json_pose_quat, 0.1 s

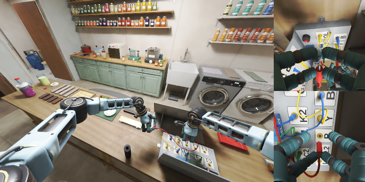R 528 -187 137, 1 -6 -100, 100 -5 1, 27, tips 19 -22 131, 19 22 131, -19 9 128, -19 -9 127. L 494 31 173, -13 -54 -83, 98 -22 -1, 4, tips 19 11 109, 19 -10 109, -19 -11 109, -19 11 110. Base. Camera 139 26 729, 77 25 -59, 30 -95 0
{"right": {"position": [0.528, -0.187, 0.137], "rotation": [0.024, 0.725, 0.688, -0.016], "gripper": 0.027, "thumb": [0.019, -0.022, 0.131], "index": [0.019, 0.022, 0.131], "middle": [-0.019, 0.009, 0.128], "ring": [-0.019, -0.009, 0.127]}, "left": {"position": [0.494, 0.031, 0.173], "rotation": [0.180, 0.745, 0.600, -0.229], "gripper": 0.004, "thumb": [0.019, 0.011, 0.109], "index": [0.019, -0.010, 0.109], "middle": [-0.019, -0.011, 0.109], "ring": [-0.019, 0.011, 0.110]}, "base": [0.000, 0.000, 0.000]}

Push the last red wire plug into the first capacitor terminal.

{"right": {"position": [0.533, -0.201, 0.103], "rotation": [0.045, 0.735, 0.674, -0.051], "middle": [-0.019, 0.002, 0.124], "ring": [-0.019, -0.002, 0.124]}, "left": {"position": [0.495, 0.018, 0.173], "rotation": [0.196, 0.744, 0.587, -0.252], "gripper": 0.005, "index": [0.019, -0.011, 0.109], "middle": [-0.019, -0.007, 0.106], "ring": [-0.019, 0.006, 0.106]}}
